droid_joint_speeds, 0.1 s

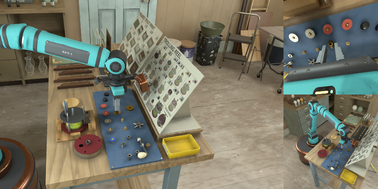R joints 37 12 91 0 77 -17, 629 -431 45, 0 0 -100, 35 94 0, 25. Camera 113 -1252 742, 53 65 -54, 80 -60 6

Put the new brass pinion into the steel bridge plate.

[0.00, 0.01, 0.08, 0.00, -0.10, 0.00, 0.77]
